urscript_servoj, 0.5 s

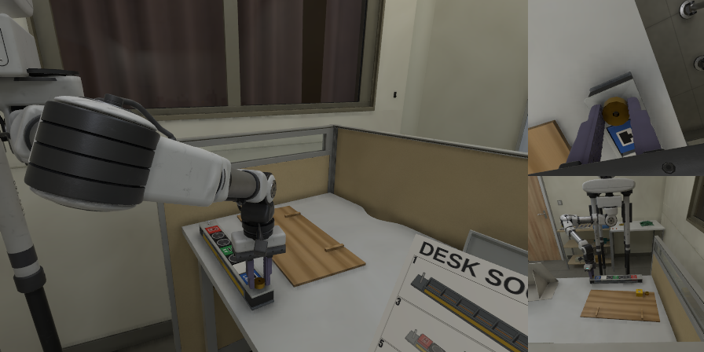R joints 82 95 -113 125 -99 69 145, 585 -153 60, -1 -1 -100, -98 20 0, 26. Torso joints 674. Base. Camera 326 -648 480, 46 84 -29, 87 -49 -1
servoj([1.4379, 1.6603, -1.9747, 2.1739, -1.7316, 1.1968, 2.5252])
rq_move(194)
set_torso([0.674])
set_base([0.000, 0.000, 0.0000])

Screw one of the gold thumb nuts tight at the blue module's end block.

servoj([1.4522, 1.6261, -1.9530, 2.1726, -1.7442, 1.2263, 2.8964])
rq_move(217)
set_torso([0.673])
set_base([0.000, 0.000, 0.0001])
